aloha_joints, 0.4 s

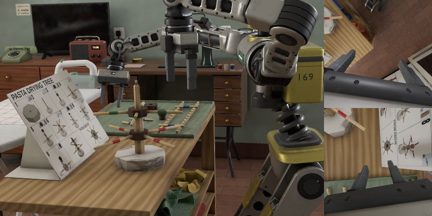R joints 103 47 -112 73 -58 66 -70, 557 -251 942, 12 39 -91, 99 -7 10, 49. L joints 6 117 22 115 -53 101 -122, 300 345 1135, 0 0 -100, -42 91 0, 110. Torso joints 380. Base. Camera 301 1658 1391, 4 -97 -24, -100 -3 -4
[0.100, 2.048, 0.377, 2.007, -0.923, 1.755, -2.136, 1.00, 1.790, 0.824, -1.947, 1.278, -1.015, 1.148, -1.216, 0.44, 0.380, 0.000, 0.000, 0.000]

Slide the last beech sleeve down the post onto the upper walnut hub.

[0.099, 2.049, 0.377, 2.006, -0.922, 1.755, -2.137, 1.00, 1.812, 0.820, -2.054, 1.193, -1.055, 1.013, -0.844, 0.44, 0.380, 0.000, 0.000, 0.000]
